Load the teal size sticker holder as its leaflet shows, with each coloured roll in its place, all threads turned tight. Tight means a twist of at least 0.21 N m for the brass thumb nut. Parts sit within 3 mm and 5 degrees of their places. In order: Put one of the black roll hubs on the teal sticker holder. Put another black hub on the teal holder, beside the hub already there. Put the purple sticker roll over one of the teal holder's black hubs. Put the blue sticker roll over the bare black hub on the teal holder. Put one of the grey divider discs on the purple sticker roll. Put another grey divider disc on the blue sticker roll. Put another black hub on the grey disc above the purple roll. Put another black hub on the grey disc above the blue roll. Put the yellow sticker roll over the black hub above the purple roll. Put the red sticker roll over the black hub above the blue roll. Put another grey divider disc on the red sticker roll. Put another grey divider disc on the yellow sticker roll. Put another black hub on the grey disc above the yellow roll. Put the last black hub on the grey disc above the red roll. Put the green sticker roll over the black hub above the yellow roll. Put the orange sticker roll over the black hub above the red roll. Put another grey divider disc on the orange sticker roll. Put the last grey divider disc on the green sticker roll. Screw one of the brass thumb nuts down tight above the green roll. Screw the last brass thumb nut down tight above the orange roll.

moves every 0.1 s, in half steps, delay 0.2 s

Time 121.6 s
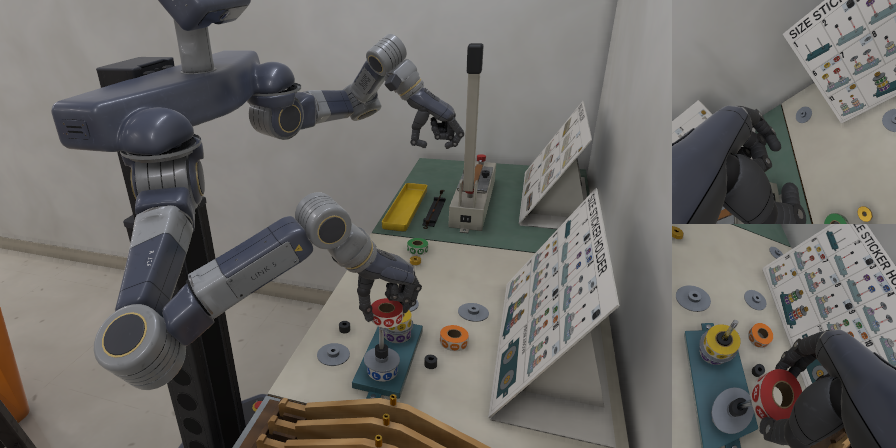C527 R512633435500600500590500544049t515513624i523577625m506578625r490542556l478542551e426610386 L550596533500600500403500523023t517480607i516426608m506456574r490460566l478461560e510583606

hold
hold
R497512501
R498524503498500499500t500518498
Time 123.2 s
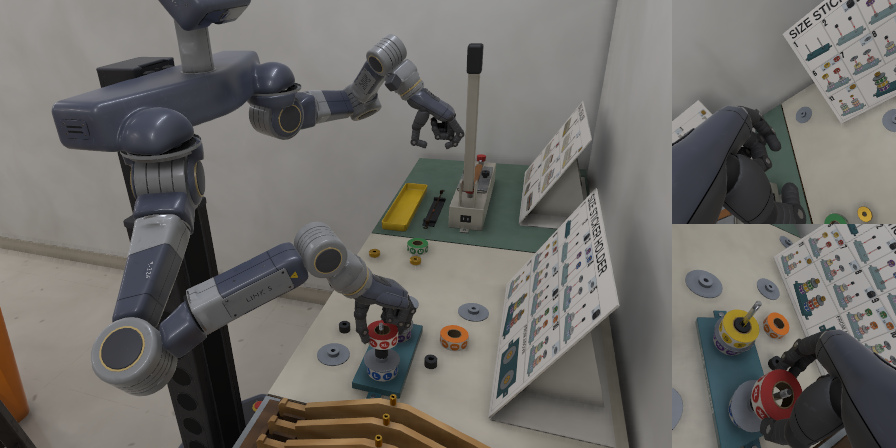C527 R511649436500600500590500544049t515513625i523577625m506578625r490543556l478542551e421618391 L550596533500600500403500523023t517480607i516426608m506456574r490460566l478461560e510583606

R497522501
R497532501
R500528500
R500516500
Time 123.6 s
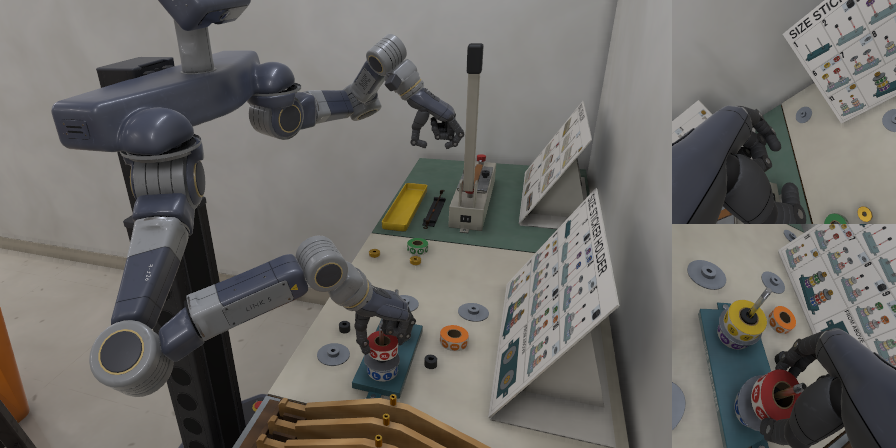C527 R511654436500600500590500544049t515513625i523577625m506577625r490543556l478542551e419621393 L550596533500600500403500523023t517480607i516426608m506456574r490460566l478461560e510583606

R498506499
hold
hold
Rt500511499i500496500m500495499 L519518493
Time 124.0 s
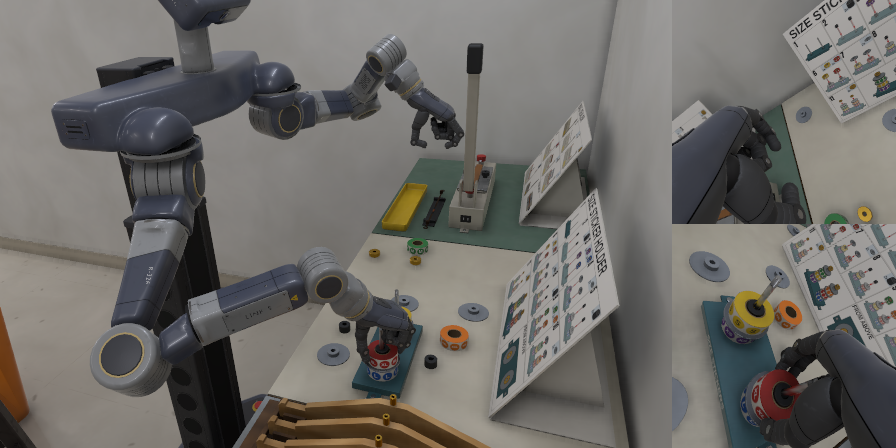C527 R511658436500600500590500544049t515513625i523577625m506577625r490543556l478542551e418622394 L550596533500600500403500523023t517480607i516426608m506456574r490460566l478461560e510583606

R498498499t500501500i500499500m500499500 L541538486e507516490
Rt500499500i500501500m500501500 L559552480e510524485
R499496502t500497500i500502500m500502500 L569560477e515530478
Rt500497500i500504500m500504500 L573566474e516532477
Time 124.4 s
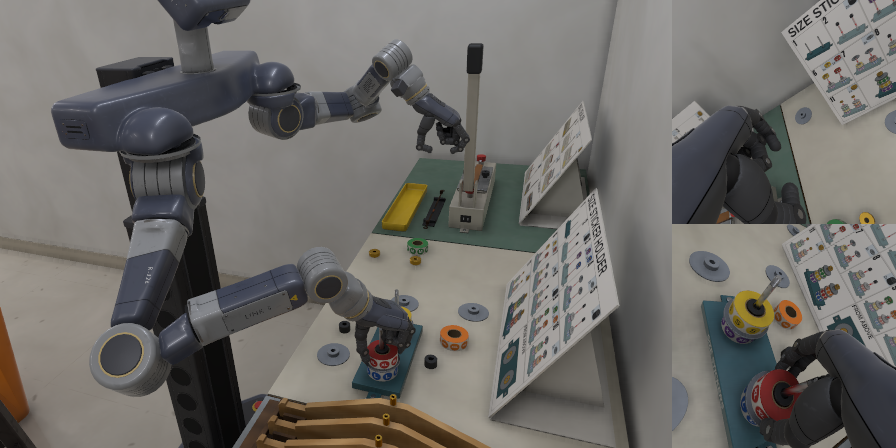C527 R511657435500600500590500544051t515512625i524578626m506578626r490543556l478542551e418622394 L556602531500600501403499523023t517480607i516426608m506456574r490460566l478461560e512586604

R497492501t500494500i500508500m500508500r500499502l500499501 L573568474e517532471
R497480501t500496500r500500504l501498503 L574566473e518528469
R497466501t500498500r500499503l501498506 L574566473
R497450501r500498506l500499504 L575566471499498497500
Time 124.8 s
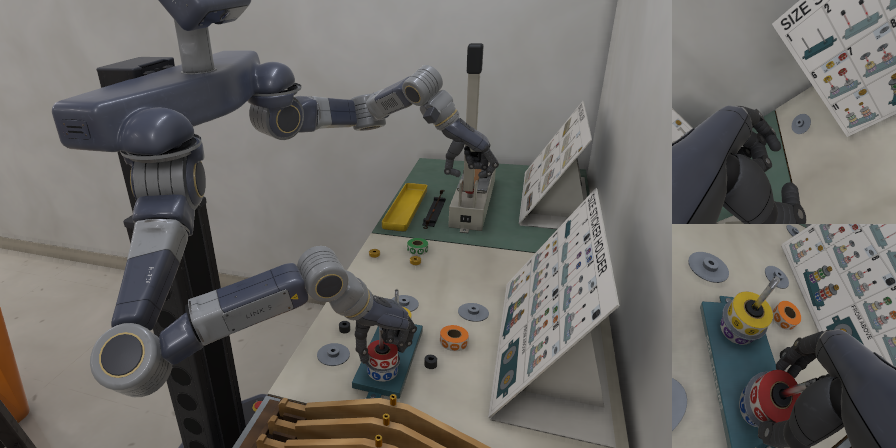C527 R511656435500600500590500544062t515507625i524584626m506584626r490542557l478542552e419621393 L572616525499600501403499523023t517480607i516426608m506456574r490460566l478461560e516592597

R499438502r500499504 L573566470
R499428502r500500504l500500502e527460475 L574568473e521520454
R495424497r500500502 L574570475e521516451
R481446478500498500500r500500502 L574568483e517518449
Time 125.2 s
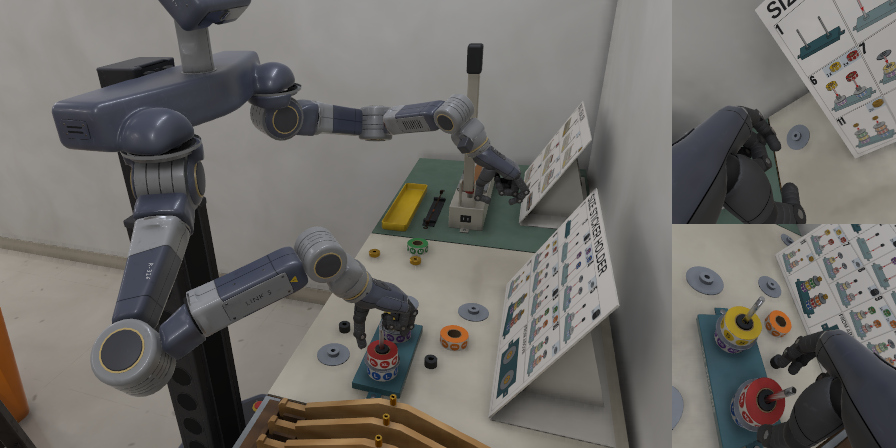C527 R511645436500600500590500544065t515506625i524586626m506587626r490541563l478540556e423615389 L589631520499600501403499522023t517480607i516426608m506456574r490460566l478461560e521597588

R466472453l501500501 L574570487e517518446
R449484432500498500500r500500502l501500501 L573572496499502497500e514516447
R438486420500496500500 L570572504e510516446
R433488416502492501500l500499501 L565568515498502496500e510516446
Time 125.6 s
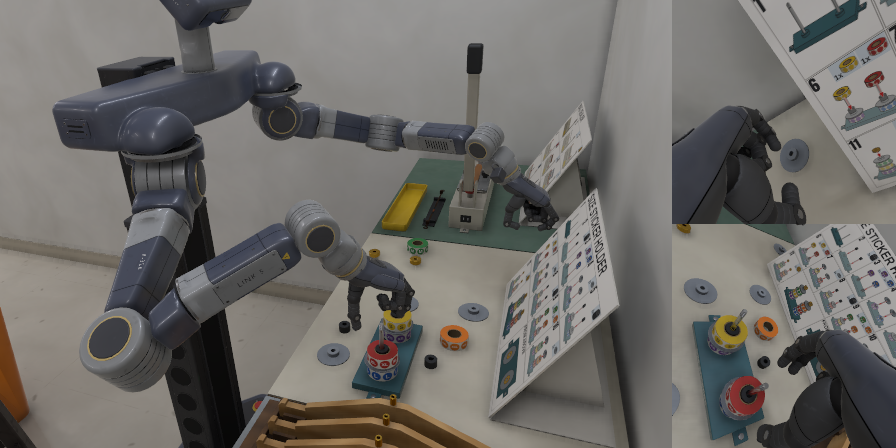C527 R507635428500600499589500545065t515506625i524586626m506587626r490541565l478540558e415611387 L606647516499600501403499523023t517480607i516426608m506456574r490460566l478461560e525601576

R433492416502488501500 L559564520498504499500e508512442
R434496422499484502500 L546550521498504499500e507506450
R439498430499482502500 L530534516
R450498442499484502500 L517516511
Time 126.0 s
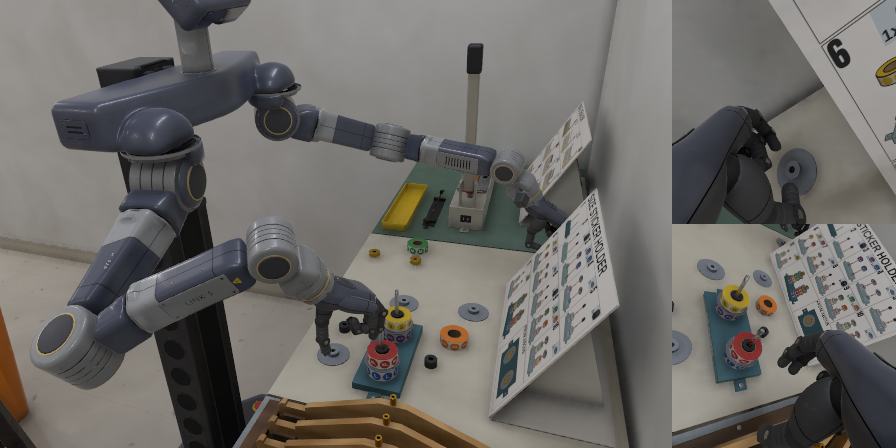C527 R493632410501600500586499551065t515506625i524586626m506587626r490541566l478539559e399611391 L620662520499600501403499525023t517480607i516426608m506456574r490460566l478461560e527603565

R463496458500488500500
R478496478
R492498494
hold
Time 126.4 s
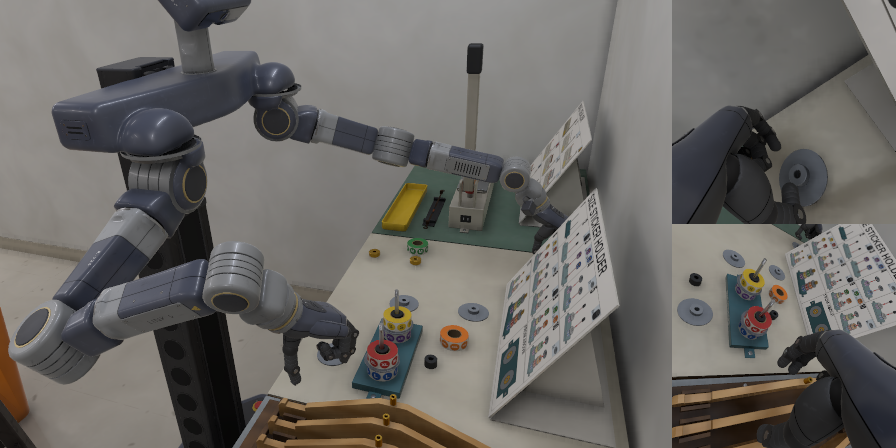C527 R484632398501600500580499560065t515506625i524586626m506587626r490541566l478539559e395611392 L623665521500600500403500526023t517480607i516426608m506456574r490460566l478461560e528603562

hold
hold
hold
L496498502
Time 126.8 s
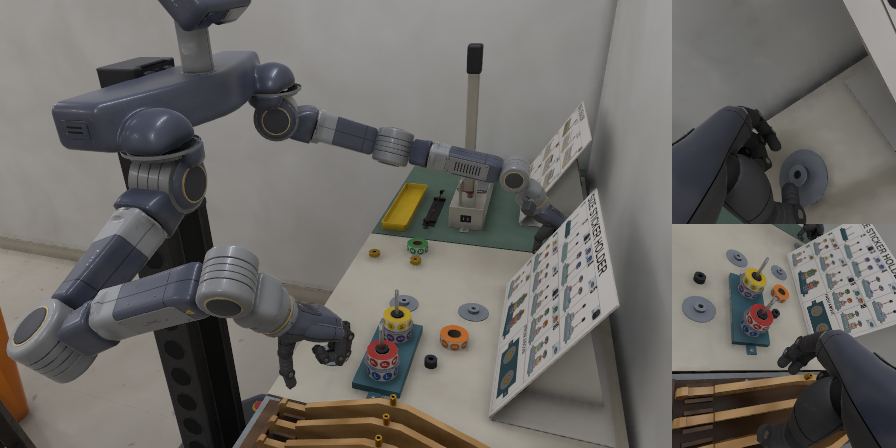C527 R483632398500600500580500560065t515506625i524586626m506587626r490541566l478539559e395611392 L623665521500600500403500526023t517480607i516426608m506456574r490460566l478461560e528603562

hold
hold
hold
L497520505
L496542509
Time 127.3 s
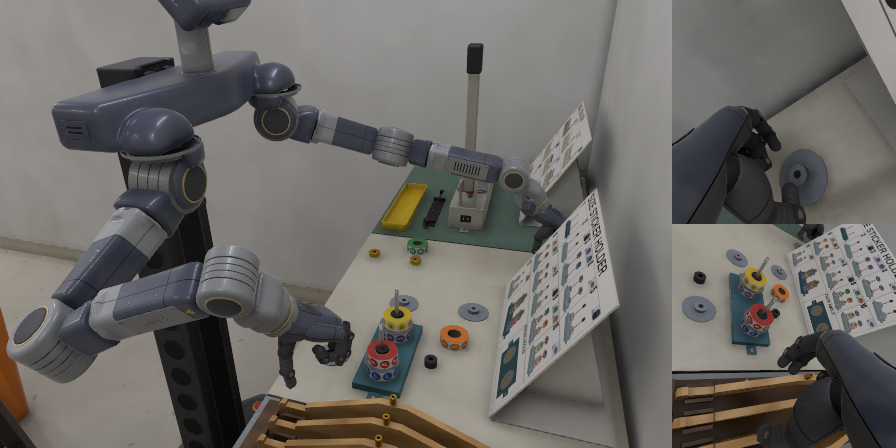C527 R483632398500600500580500560065t515506625i524586626m506587626r490541566l478539559e395611392 L623665521500600500403500526023t517480607i516426608m506456574r490460566l478461560e528603563

L496542507
L498526503
L498514503
L497508501
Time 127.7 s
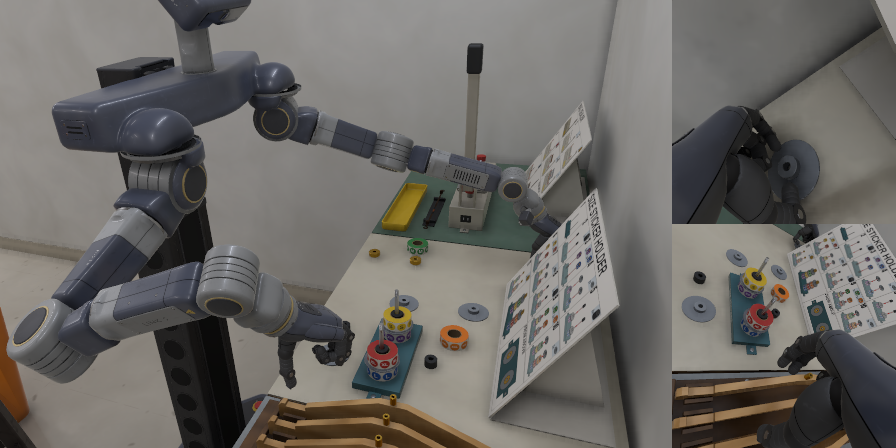C527 R483632398500600500580500560065t515506625i524586626m506587626r490541566l478539559e395611392 L623673523500600500403500526023t517480607i516426608m506456574r490460566l478461560e527606560

hold
L496502502
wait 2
Lt500495499i500505500
hold
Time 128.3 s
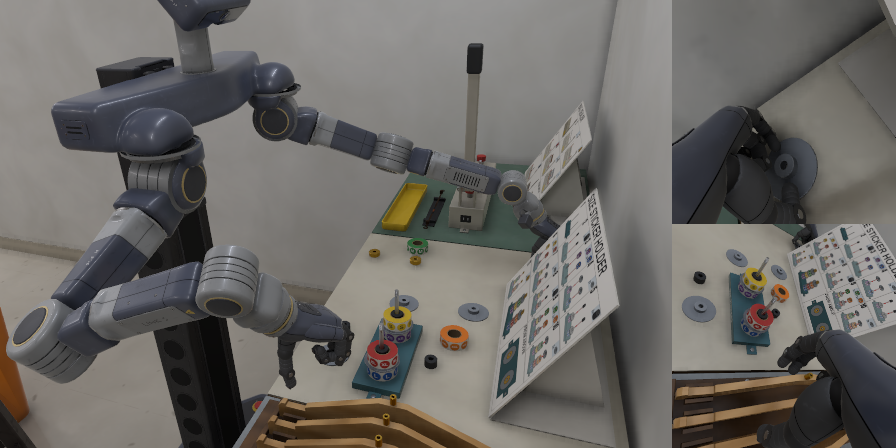C527 R483632398500600500580500560065t515506625i524586626m506587626r490541566l478539559e395611392 L623674522500600500403500526023t517480607i517427607m506456574r490460566l478461560e527606559

Lt500495500
L496502502i500505500
Lt500503500
Li501504501
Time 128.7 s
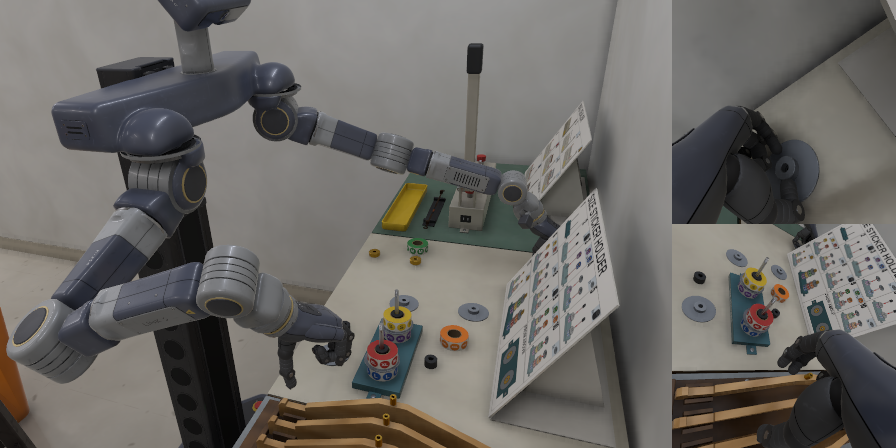C527 R483632398500600500580500560065t515506625i524586626m506587626r490541566l478539559e395611392 L623674522500600500403500526016t517475606i517432607m506456574r490460566l478461560e527606559

Li501504501
Li500504501
Li500504500
Li500504500
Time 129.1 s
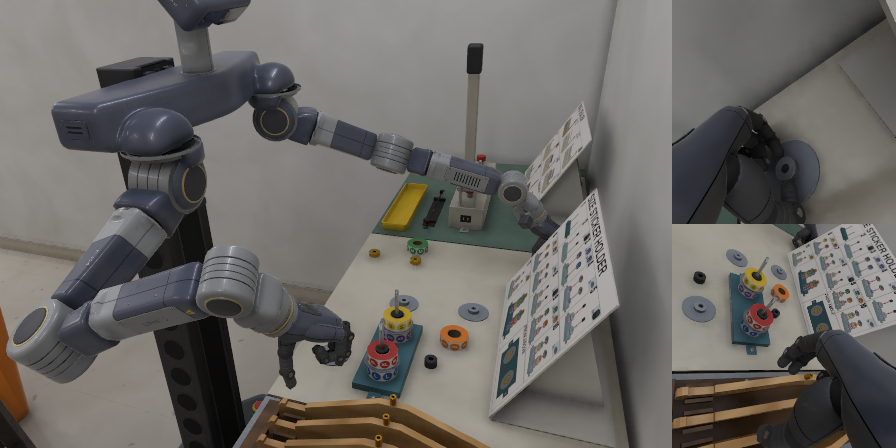C527 R483632398500600500580500560065t515506625i524586626m506587626r490541566l478539559e395611392 L623674522500600500403500526016t517478606i518437607m506456574r490460566l478461560e527606559

Li501504500
Li501504501
Li500504501
Lt500499500i499500500
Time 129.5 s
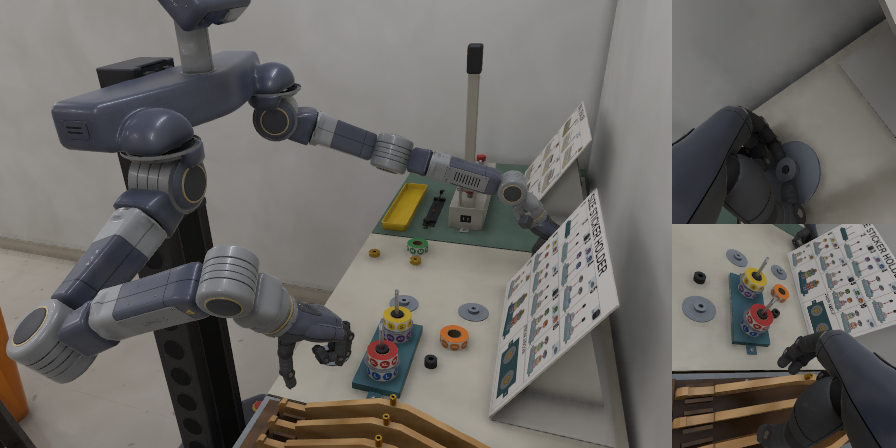C527 R483632398500600500580500560065t515506625i524586626m506587626r490541566l478539559e395611392 L623674522500600500403500526014t517479606i519442607m506456574r490460566l478461560e527606559

Lt500496499i500501499m500500499r500500499l501499499
Lt500494499i500503498m500500497r500500497l501500497
Lt500494499i501504498l501499497
Lm500500497r500500497
Lm500500497r500500497l501499497
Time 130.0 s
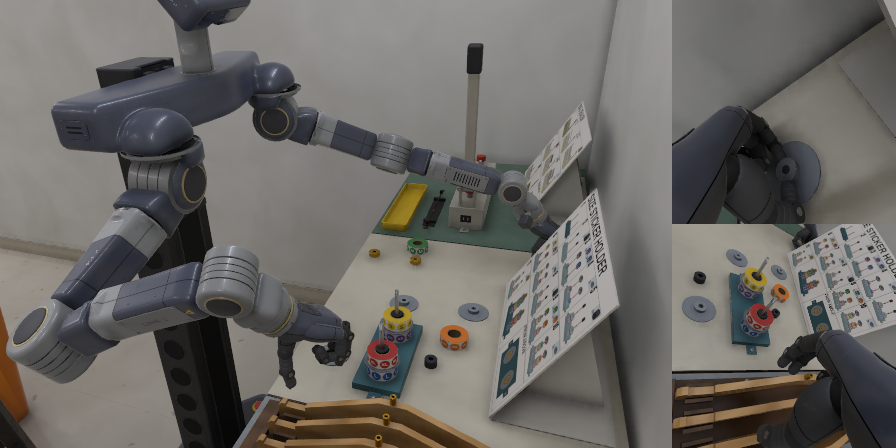C527 R483632398500600500580500560065t515506625i524586626m506587626r490541566l478539559e395611392 L623674522500600500403500526012t517476606i518442607m506456572r490460564l479461558e527606559

Lt500498498m500500497
Lm500500497r500500497
Rt500507500i500492500m500492500 L496498502m500500497r500499497l500500498
Rt500510500i500490500m500490500 L495490504
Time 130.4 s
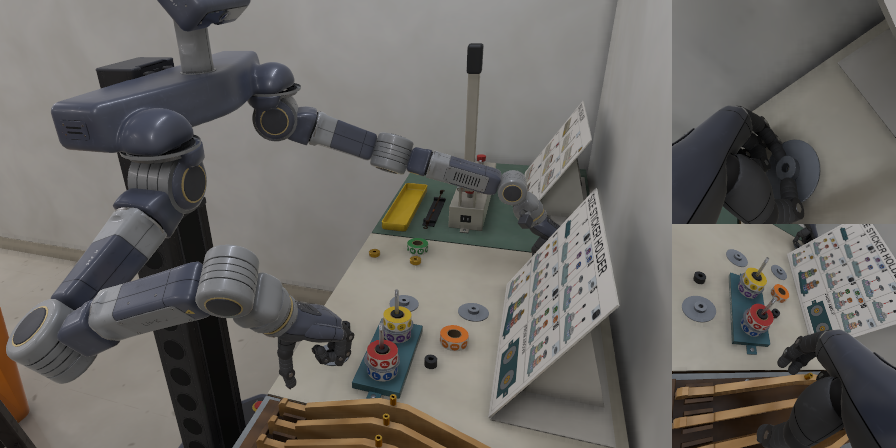C527 R483632398500600500580500560065t515506625i524586626m506587626r490541566l478539559e395611392 L623674522500600500403500526011t517475606i519441608m506456568r490460561l479460555e527606559

R499498502499500502500t500510500i500496500m500495500 L496474502t500499499m500500497r500499497l500500498
Rt500503500i500496500m500496500 L497454501t499501499i500504498l500499498
Rt500503500 L489450502500502500500t499501500i500503499m500499499r500499499l500499499
Rt500502499i500496499m500496499r500500499 L470462502m500499501r500499501l500499501
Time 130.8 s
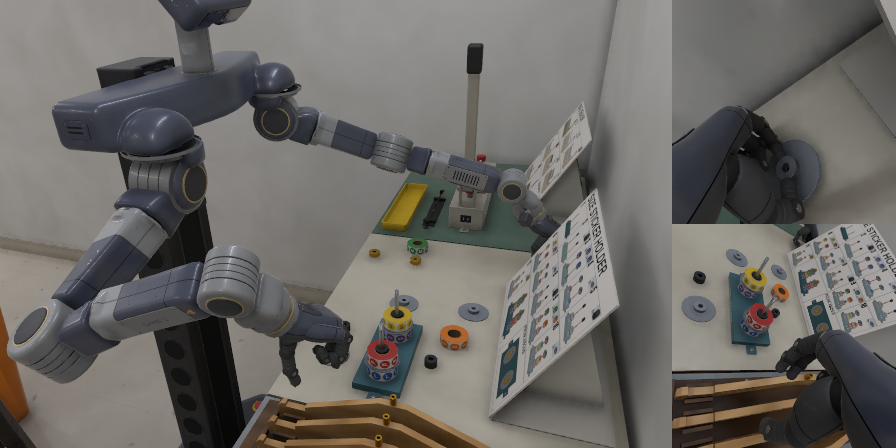C527 R483632398499600500580501560048t515515625i524579626m506579626r490541566l478539559e395610392 L622671522500600500403500526011t517475606i519441608m506456565r490459558l479460553e527605562

R499500502i500499500m500499500r500499500 L448466499500500500500m500500502e486502560
L428462492500496500500e480502569
L412456487499494502500t500498499i500503498e477504562
L405454480499494502500i501504498m500500499r500500499l500500499e478504550
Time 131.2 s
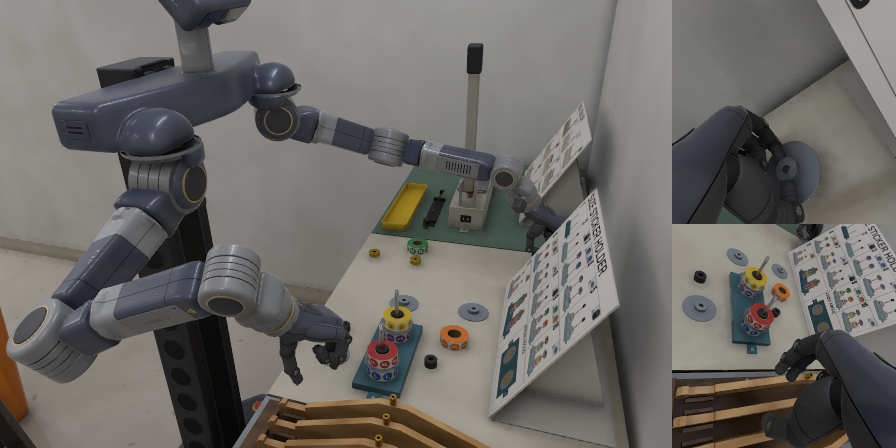C527 R483632398499600500580501560043t515518624i524576625m506576625r490540566l478539559e395610392 L615662522501600500403500526013t516476607i518441607m506456566r490458558l478459553e523605575

L405452472t500497499m500499498r500499498e484502535
L408454465i501505498l500500498e490500522
L410458454501504503500t500496498m500499498e497498508
L413462446501508503500i501506497r499499499e505494496
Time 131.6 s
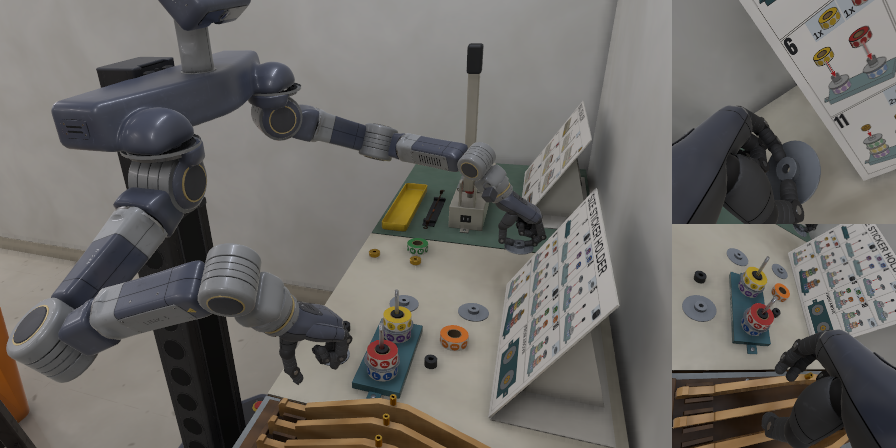C527 R483632398499600500580501560044t515518624i524576626m506577626r490540566l478539559e395610392 L595652516501600500403501522012t516476607i519441607m506456565r490458557l478459552e519606585

L417464437501514503500t500497498e512490486
L422468430500518500500e516490477
L425472425500520500500
L427476422501522503500
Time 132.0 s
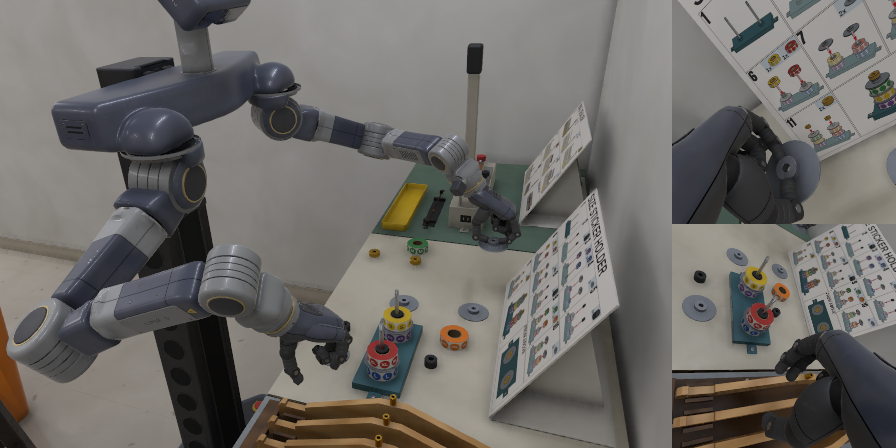C527 R483632398499600500580501560044t515518624i524576626m506577626r490540566l478539559e395610392 L577644504500600500404500530012t517475607i518441608m506455563r490457556l478459551e520605583

L429480419501522503500t500499498i501505497m500500499l500499500e522490452
L429484419500522500500t500501499i501503498e521488447
L429486419500522500500m500501501r500501501l501500501e519492443
L429488419499520502500m500501503r500501502l501501502e518492437
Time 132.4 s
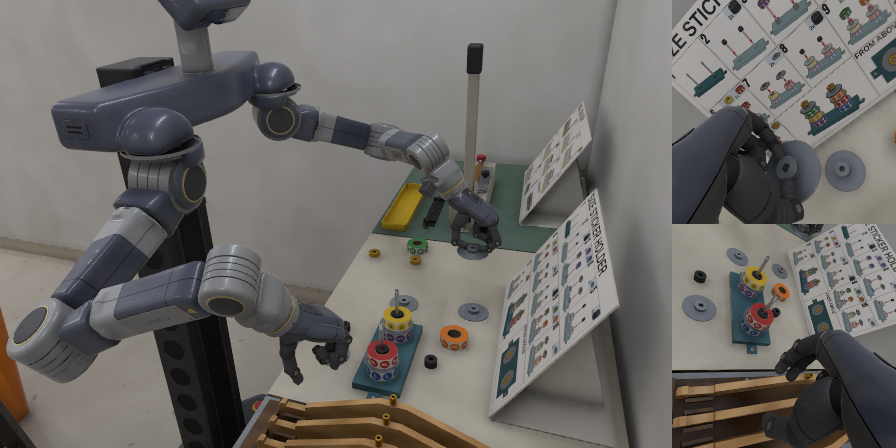C527 R483632398499600500580501560044t515518624i524576626m506577626r490540566l478539559e395610392 L562639486500600500410500544012t517475606i518441608m506455563r489457556l478458551e525603573

L428492420499518502500e514494432
L426494424500516500500t500498500m500500503r500501502e509496429
L425496425498514499500e506494427
L421500427497510501500e501496423
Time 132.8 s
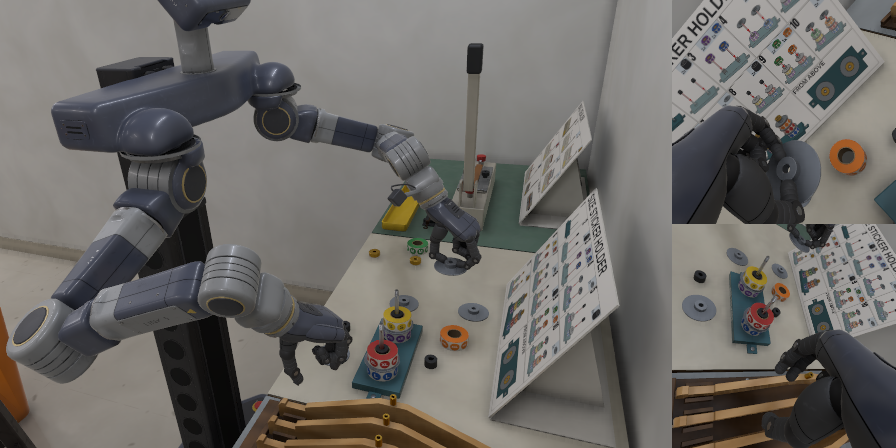C527 R483632398499600500580501560044t515518624i524576626m506577626r490540566l478539559e395610392 L547637467500600500418500557013t517476606i519442607m506456565r490458558l478459553e529601558

L419502431499508502500e496498420
L417504434500506500500e490498418
L417504437498504499500e486498421
L421506442498504499500
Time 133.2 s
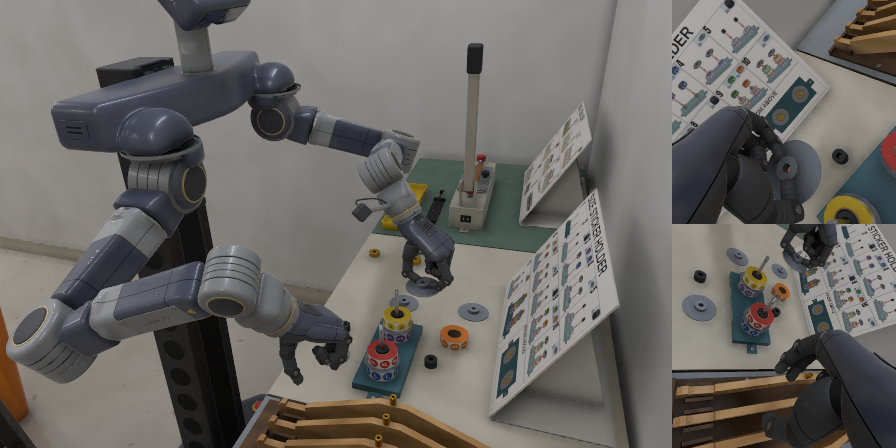C527 R483632398499600500580501560044t515518624i524576626m506577626r490540566l478539559e395610392 L530637451500600500422500563012t517476607i519441607m506456567r490458559l478459553e528601541

L430506453500504500500
L446504466500506500500
L466502479
L486502493
